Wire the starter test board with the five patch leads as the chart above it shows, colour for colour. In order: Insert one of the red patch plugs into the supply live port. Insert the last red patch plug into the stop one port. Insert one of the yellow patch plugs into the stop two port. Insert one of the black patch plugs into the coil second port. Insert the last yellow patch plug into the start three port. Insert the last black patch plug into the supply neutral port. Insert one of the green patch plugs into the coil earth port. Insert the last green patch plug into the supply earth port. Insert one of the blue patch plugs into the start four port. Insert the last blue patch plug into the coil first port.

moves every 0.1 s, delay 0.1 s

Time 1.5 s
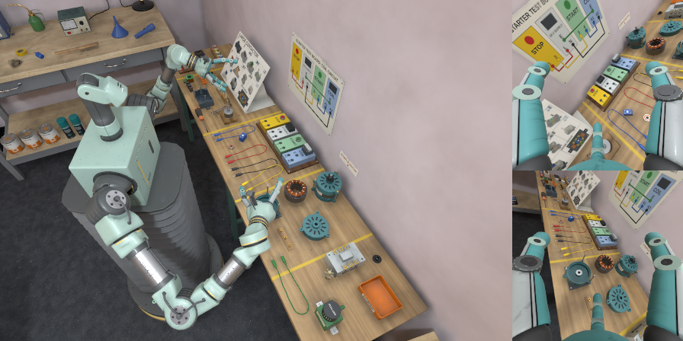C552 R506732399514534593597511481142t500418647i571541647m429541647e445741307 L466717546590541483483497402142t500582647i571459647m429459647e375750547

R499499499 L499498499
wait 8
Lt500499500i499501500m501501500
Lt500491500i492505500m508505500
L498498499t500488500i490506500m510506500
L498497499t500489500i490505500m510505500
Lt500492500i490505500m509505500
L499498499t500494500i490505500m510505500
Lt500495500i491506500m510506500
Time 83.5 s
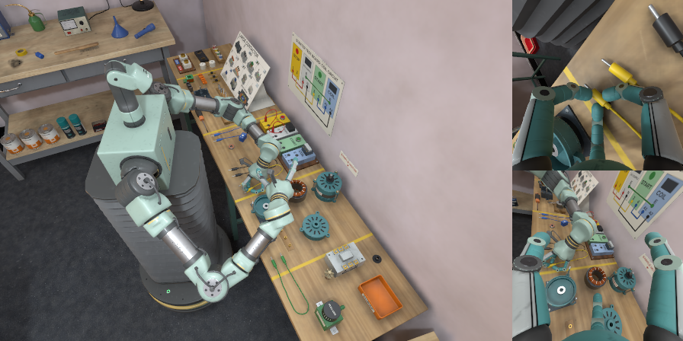C552 R520732421509534594598511486142t500418647i571541647m429541647e465741325 L489806455457584466479527594017t500516632i514492633m486491632e468744528

Lt500497501i496503500m504503500
L499501500500500500500t500500499i498501498m501501498
Lt500498498i496503496m504502496
hold
L498501501i498501499m503502498
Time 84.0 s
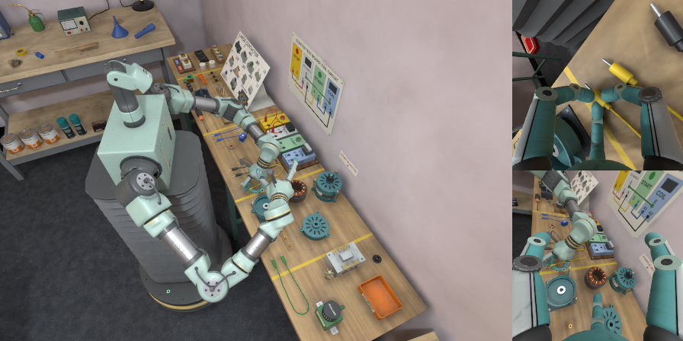C552 R520732420509534594598511486142t500418647i571541647m429541647e465741325 L489806455457584466478527594011t500514632i511494630m488492632e468745527

Li499500501
L499501501
hold
Li500500502m503504498
hold
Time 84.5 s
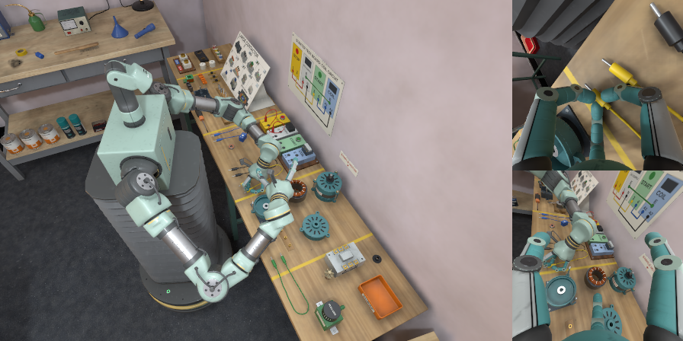C552 R520732420509534594598511486142t500418647i571541647m429541647e465741325 L489806455457584466479527594011t500514632i510494630m488492632e468745527

hold
L499500501
L499496502i501499502m503504497
L500491503
L501484503
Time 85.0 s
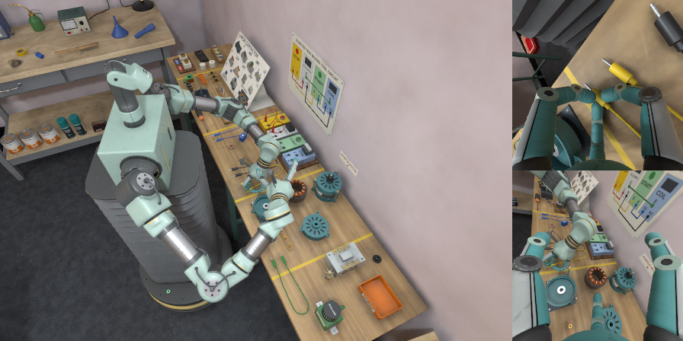C552 R521733420509534594598511486142t500418647i571541647m429541647e465741325 L489806455457584466479527594011t500515632i511494631m488493632e468744528

L502483503i501499501m501503498
L501488502
L499494501
hold
hold
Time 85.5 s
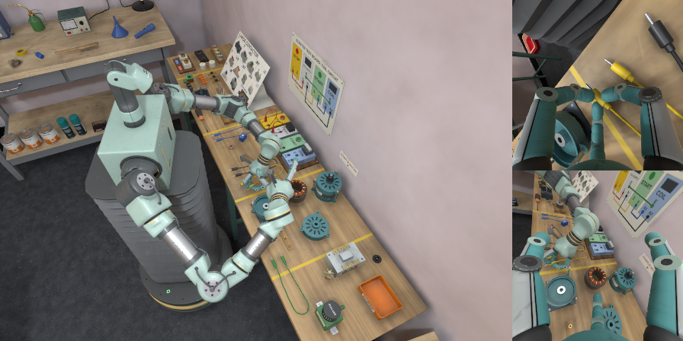C552 R520732420509534594598511486142t500418647i571541647m429541647e465741325 L490802456457584466479527594012t500515632i511493632m488493632e469742529

hold
L501489502t500497497i498502499m504505497
L502479503t500495496i496503497m505506495
L503472504m506506495
L503474504t500494497i497502499
L501483503i499501501m507507495
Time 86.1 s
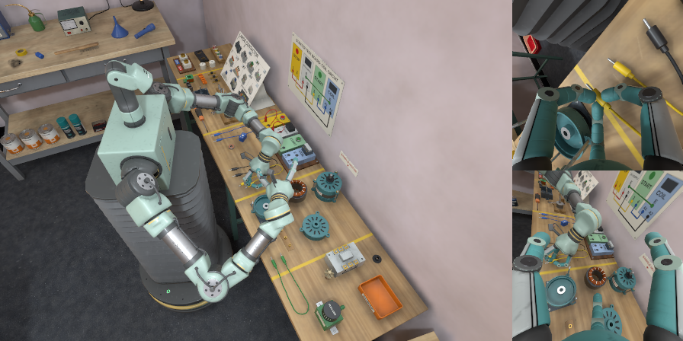C552 R520732420509534594598511486142t500418647i571541647m429541647e465741325 L491796456457584466479528594010t500515632i509495630m488493632e470739530

L501491501t500494496
hold
hold
hold
L499496500t500492495i498501500m508509493
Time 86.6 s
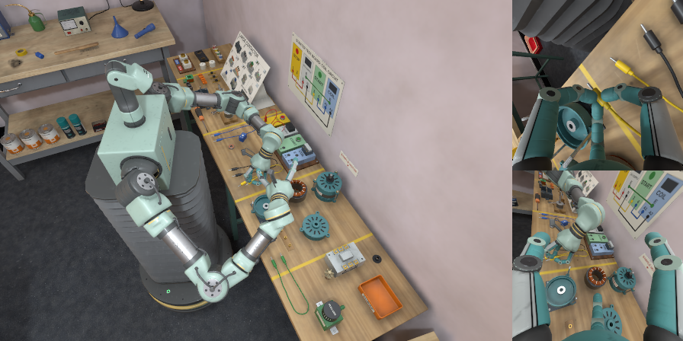C552 R520732420509534594598511486142t500418647i571541647m429541647e465741325 L491792457457584466479527594009t500514632i509496631m488493632e471737531

L498493500t500489492i494503497m511511489
hold
Lm512511488
L499498501i497502499m512512488
hold
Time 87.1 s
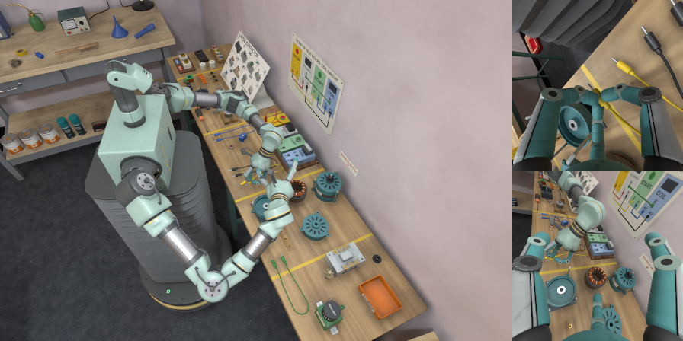C552 R520732420509534594598511486142t500418647i571541647m429541647e465741325 L491791457457584466479527594007t500514632i506497629m488493633e471737531

Lt500489491i498501500m512512487
Li507496506
Li498501503
Li494503501
Li493503501
Li493503501
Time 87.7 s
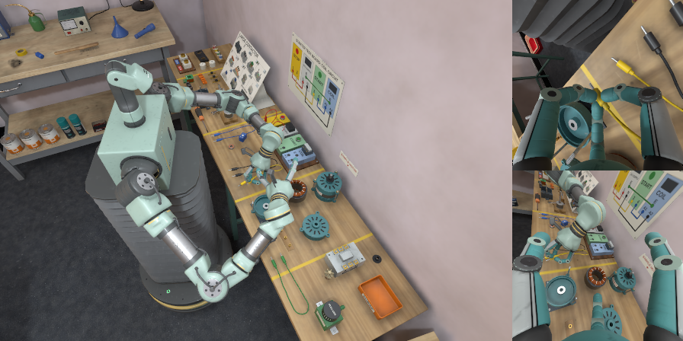C552 R520732420509534594598511486142t500418647i571541647m429541647e465741325 L491791457457584466479527594008t500514632i508496633m488493632e471737531

hold
Li494503500
hold
hold
hold
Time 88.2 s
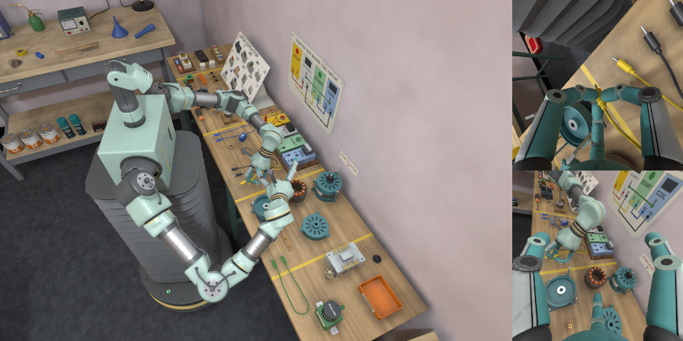C552 R520732420509534594598511486142t500418647i571541647m429541647e465741325 L491791457457584466479527594008t500514632i507496638m488493632e471737531

L500493508499502497500
L502487516498505494500
L505478529498509489500
L507471538497513486500
L509464549497516483500
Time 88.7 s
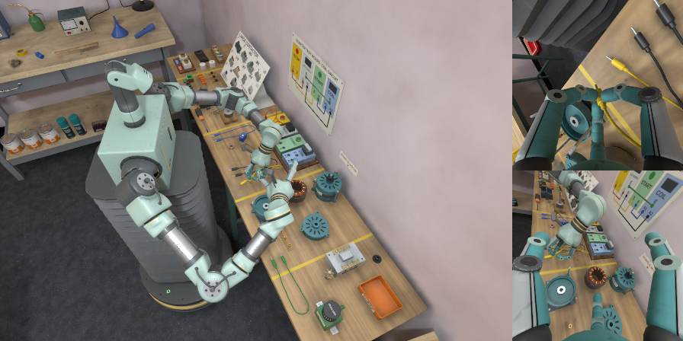C552 R521732420509534594598511486142t500418647i571541647m429541647e465741325 L492788461461586466485530594008t500514632i507496638m488493632e470734535

L511461556497519481500
L512463563498521479500
L513469567499522479500
L513479570500523479500
L514488572501523479500
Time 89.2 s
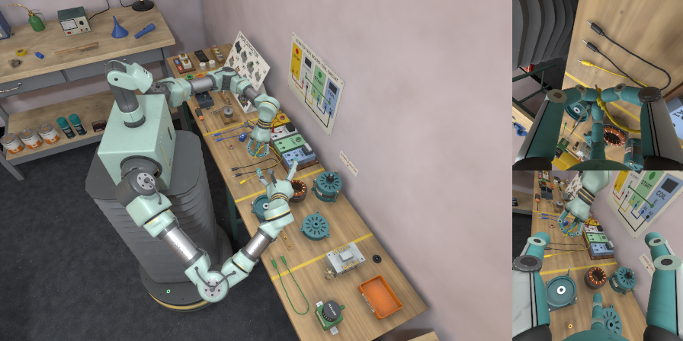C552 R520732421509534594598511486142t500418647i571541647m429541647e465741325 L498773485478593471520533592008t500514632i507496638m488493632e462718553

L514496573502523479500
L515500574503523480500
L515502573504523481500
L515503573505523481500
L515503573506523481500
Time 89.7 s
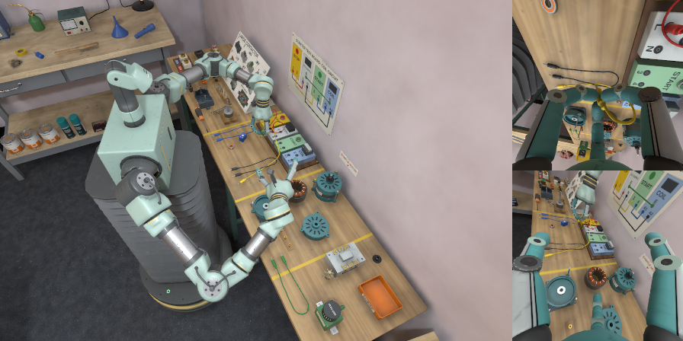C552 R520732421509534594598511486142t500418647i571541647m429541647e465741325 L505771517498597478558519579008t500514632i507496638m488493632e446710567

L514504573507523481500
L514507571508523482500
L513512565508521484500
L509523547506515488500
L505533527504509493500
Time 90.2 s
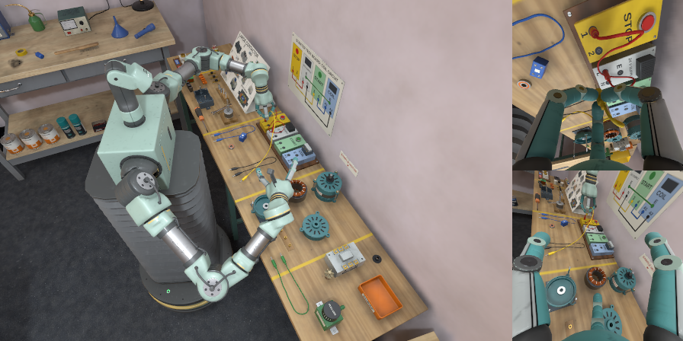C552 R520732421509534594598511486142t500418647i571541647m429541647e465741325 L513775551519597485584492553008t500514632i507496638m488493632e432709574

L501534510
L500527502
L499515499
hold
hold
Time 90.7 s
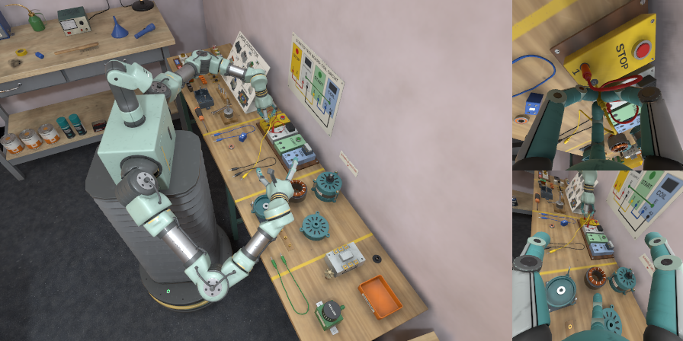C552 R521732421509534594598511486142t500418647i571541647m429541647e465741325 L514787556522596486587487548008t500514632i507496638m488493632e432713573

hold
hold
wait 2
L500497498
L500497497
hold
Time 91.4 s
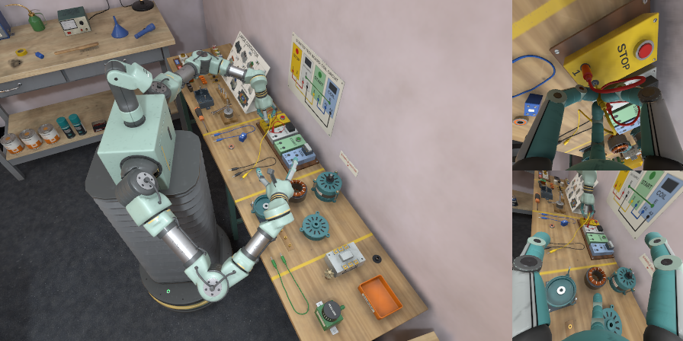C552 R520732421509534594598511486142t500418647i571541647m429541647e465741325 L514787555523596486586487549008t500514632i507496638m488493632e432713573

hold
hold
hold
L498501499501499500500
L498503499
L498504499501499501500
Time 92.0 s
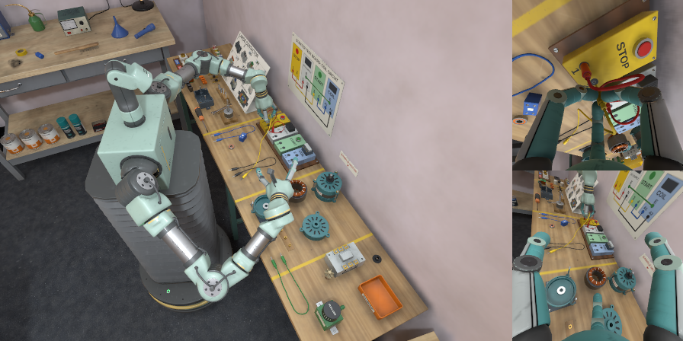C552 R520732421509534594598511486142t500418647i571541647m429541647e465741325 L514787555523596486586487549008t500514632i507496638m488493632e433713573

L498504499
L499503499
L499503500
L499503499
L499504499
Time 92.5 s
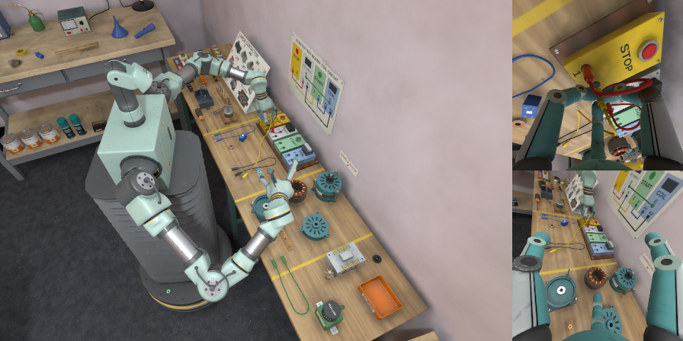C552 R520732421509534594598511486142t500418647i571541647m429541647e465741325 L514789555522597487586487549008t500514632i507496638m488493632e433714573

L499503500
L499503500
hold
L498503499
L497503498
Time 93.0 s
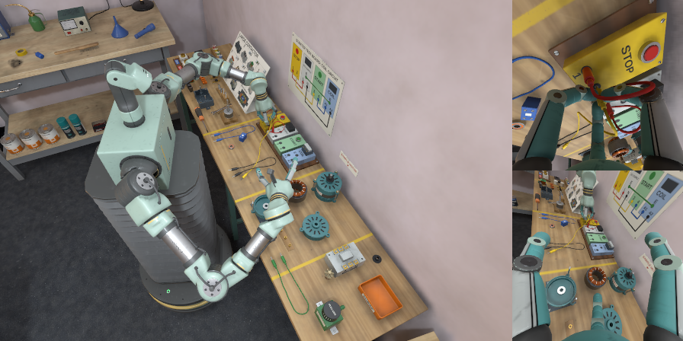C552 R520732421509534594598511486142t500418647i571541647m429541647e465741325 L514790555522597487586487549008t500514632i507496638m488493632e433714572

L498504497
L499504498
L500503498
L500503499
L499503499
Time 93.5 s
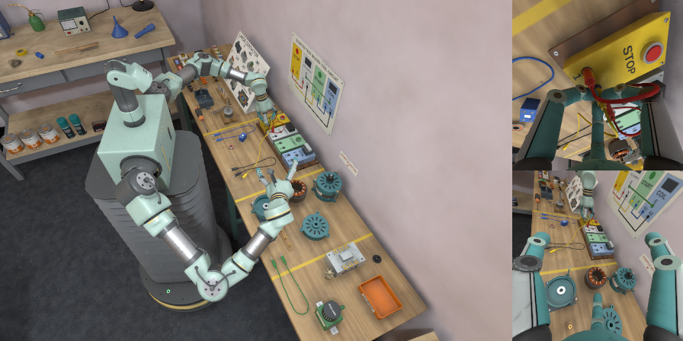C552 R520732421509534594598511486142t500418647i571541647m429541647e465741325 L514791555522597487586487549008t500514631i507496638m488493632e434715572

hold
L498503499
hold
hold
Lt500494496i502499502m507506494
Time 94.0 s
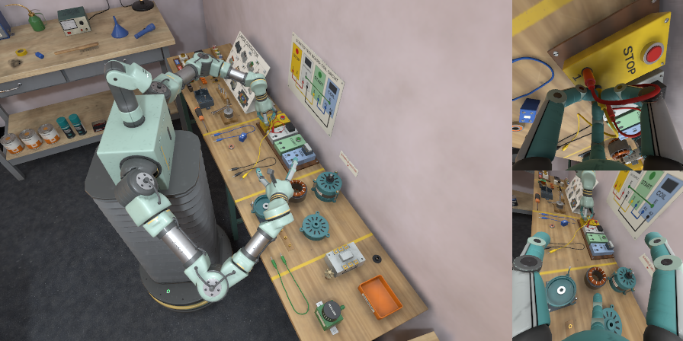C552 R520732421509534594598511486142t500418647i571541647m429541647e465741325 L514792555522597487586487549008t500514631i507496638m488493632e434715572

Lt500500501i499500500m501500500
Lt500502500i501499500m499499500
Lt500503500i502499499m497499500
Lt500504500i504498499m496499500
Lt500507501i508495498m493497500
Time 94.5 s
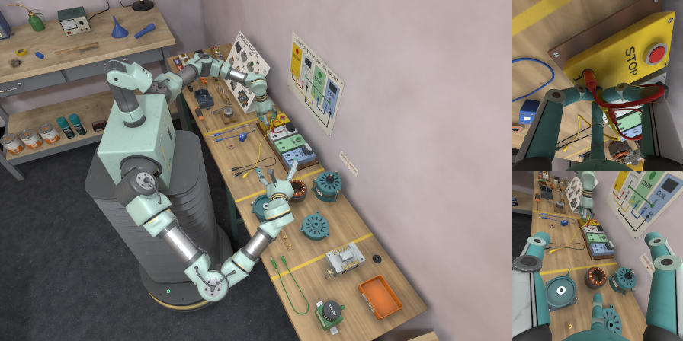C552 R521732421509534594598511486142t500418647i571541647m429541647e465741325 L514793555522597487586487549012t500517631i508495638m486492632e434715572

Lt500505501i511494497m496498501
Lt500501501i508496497m499499501
Lt500498500i504498497
Li500500498
L500497499
L500495499
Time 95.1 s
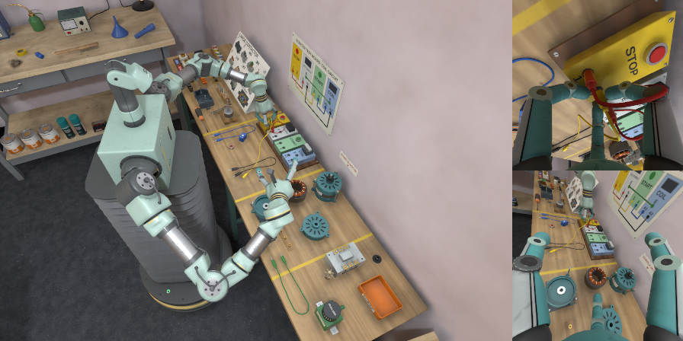C552 R520732421509534594598511486142t500418647i571541647m429541647e465741325 L514793555522597487586487549024t500520632i518490633m483490633e434715572

L501492498502500502500
L502489498503500505500
L502488497504500507500
L503488497504500508500
L501491498504500506500
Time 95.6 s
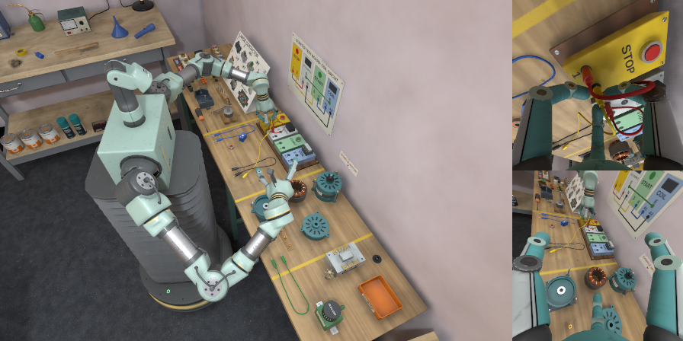C552 R520732421509534594598511486142t500418647i571541647m429541647e465741325 L515790555518598490587490549024t500520632i517490633m483490633e436714571

hold
hold
hold
hold
hold
Lt500496500i495503500m505503500
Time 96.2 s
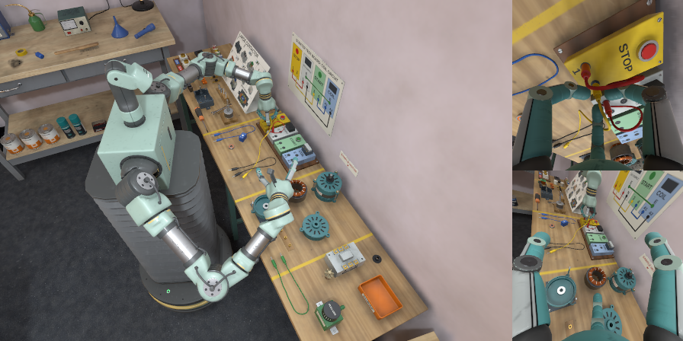C552 R520732421509534594598511486142t500418647i571541647m429541647e465741325 L515788555512599493587493549024t500520632i517490633m483490633e440713570

hold
Lt500496501i495503500m505503500
Lt500496501i495503500m505503500
Lt500496500i495503500m505503500
Lt500495500i495503500m505503500
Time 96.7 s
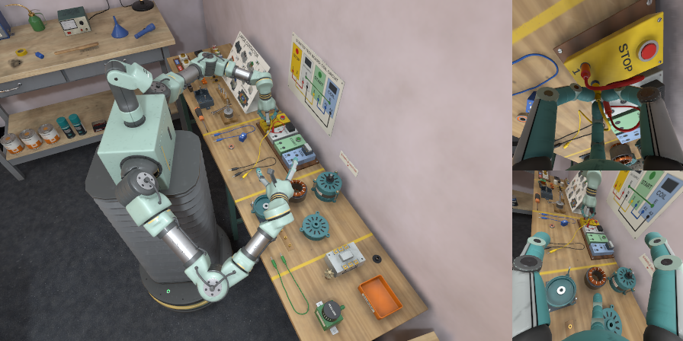C552 R520732421509534594598511486142t500418647i571541647m429541647e465741325 L515788554512599493587493549010t500514633i511494633m489494633e440713570

Lt500495499i499500499m505503499
Lt500497498i495503496m505503496
Lt500491492i485508487m514508487
Lt500486489i479512482m520511482
Lm519511483
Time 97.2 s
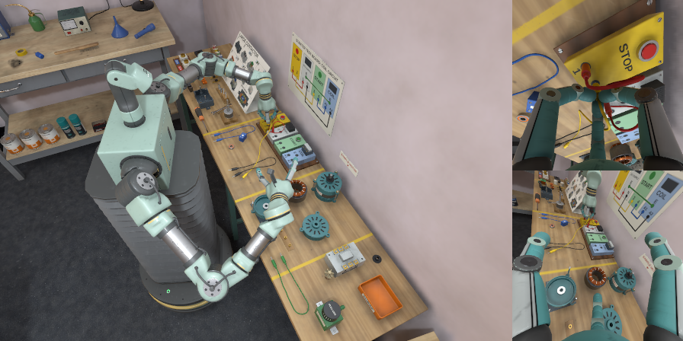C552 R520732421509534594598511486142t500418647i571541647m429541647e465741325 L515788555512599493587493549004t500510632i510495633m492496632e440713570

Lt500485489i478513480m520511482
Lt500484487i476514476m522512478
Lt500482485i474515473m524513475
L501500498
L501504498
L501508498
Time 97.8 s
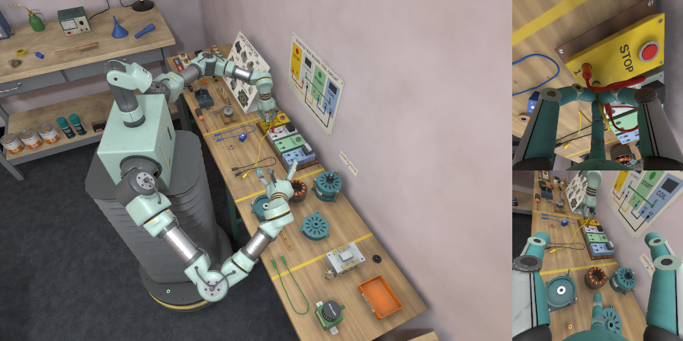C552 R520732421509534594598511486142t500418647i571541647m429541647e465741325 L515788555512599493587493549004t500510632i510494633m492496632e440713570

L501512498499501500500
L501515499
L501518499
L501515499
L500515499
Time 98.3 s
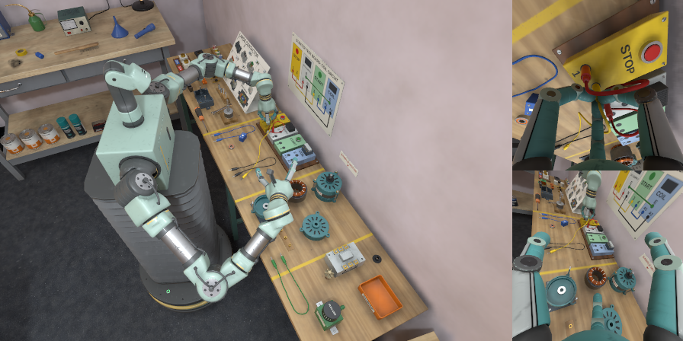C552 R520732420509534594598511486142t500418647i571541647m429541647e465741325 L515790555512599493587493548004t500509631i510494633m492495631e440714569

hold
hold
L500511499t500483487i474515474m523514478
L500507499t500489492i480511482m517510486
L500503499t500501498i495503493m502502496
L500499499t500510502i506497499m491496501
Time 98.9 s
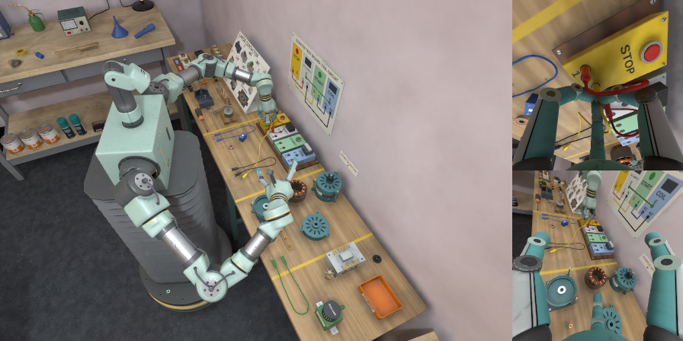C552 R520732420509534594598511486142t500418647i571541647m429541647e465741326 L515790555512599493587493548004t500509631i510494633m492495631e441714569

L500498499t500512503i508495500m489494503
L500495499t500510503i509495501m488494504
L498486499t500504501i505497501m495497502
L497475498i501499500m499499500
L497461495499497501500t500499500
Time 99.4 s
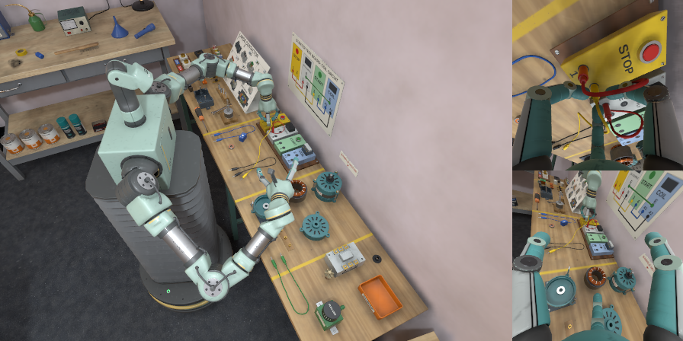C552 R521732421509534593598511486142t500418647i571541647m429541647e465741325 L516790554512599492587494548027t500521633i519489632m481489633e440714570

L496451491498493504500
L493442481496485509500
L488442470494479514500e516475495
L482459455493474518500e519481492
L477482444494472520500e521495489
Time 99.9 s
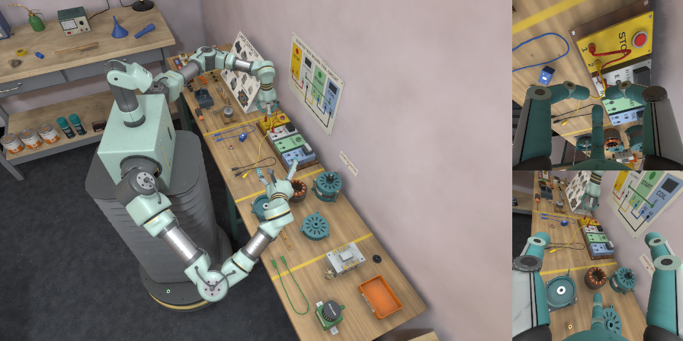C552 R520732421509534594598511486142t500418647i571541647m429541647e465741325 L513770549505599490580502560026t500520633i518489632m482489632e441706570

L473506436495472520500e522509487
L472519433496473520500e522520485
L471527432498473520500
L472528432499474520500
L471529432500474520500
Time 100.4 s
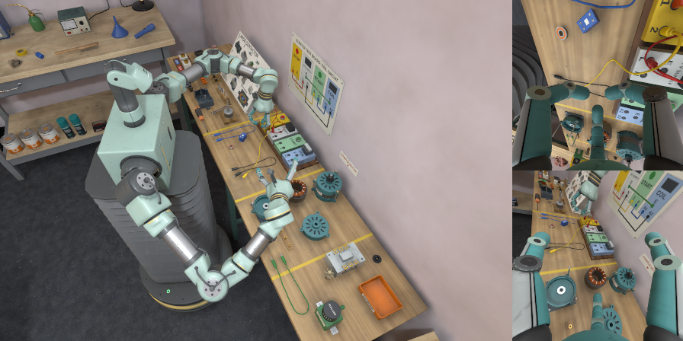C552 R520732421509534594598511486142t500418647i571541647m429541647e465741325 L502770523483596480545526585026t500520633i518489632m482489632e449708566

L472528433501475521500
L471529434502475521500
L472529437503477520500
L473532449503481517500
L475534463502486513500
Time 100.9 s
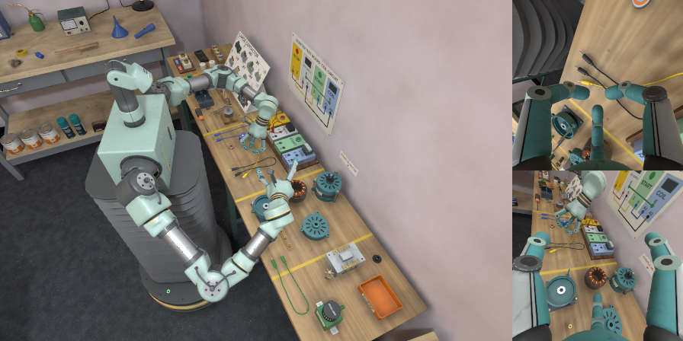C552 R520732421509534594598511486142t500418647i571541647m429541647e465741325 L490783494463589472502531595026t500520633i518489632m482489632e457723556

L480530478501491508500
L486523487501495504500
L492513494
hold
hold
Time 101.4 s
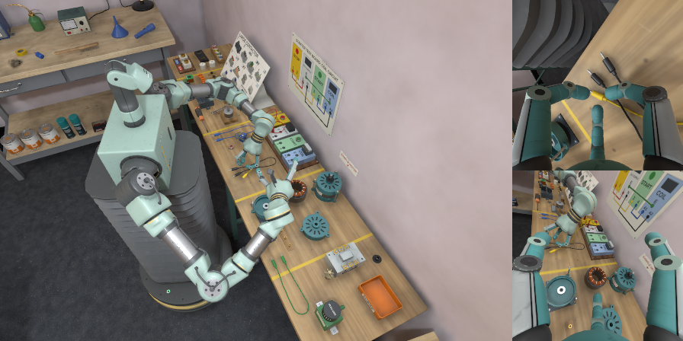C552 R520732421509534594598511486142t500418647i571541647m429541647e465741325 L482795483456584469485527595026t500520633i518489632m482489632e458733550

hold
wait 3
L499499502
hold
hold
hold
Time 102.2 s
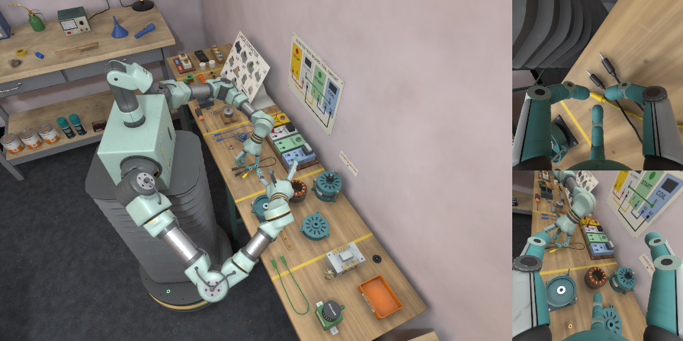C552 R520732421509534594598511486142t500418647i571541647m429541647e465741325 L482795484456584469485527595026t500520633i518489632m482489632e458733550

L491501495
L482503489500501500500
L470507480500502501500
L463509475500503501500
L459511472500504501500
L461512474500504500500
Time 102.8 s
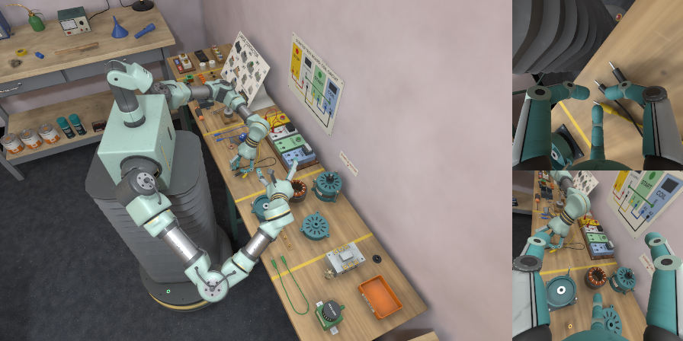C552 R520732421509534594598511486142t500418647i571541647m429541647e465741325 L474798478455584470486527595026t500520633i518489632m482489632e456737550

L471515481
L482519489
L497516499
L506511505
L514504509
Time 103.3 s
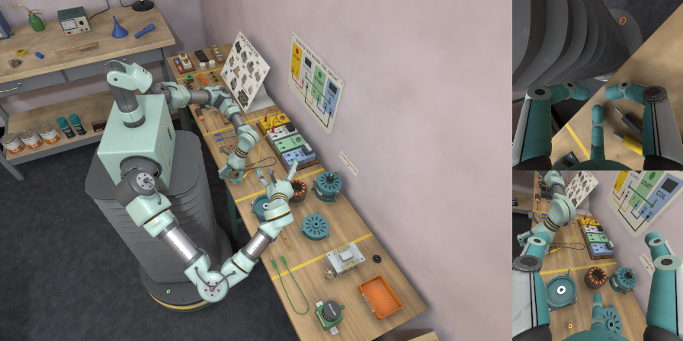C552 R520732420509534594598511486142t500418647i571541647m429541647e465741325 L463805471453584471490527596026t500520633i518489632m482489632e454744547

L515501510
L516499510
L515499510
L516499511t500501500
L515499510
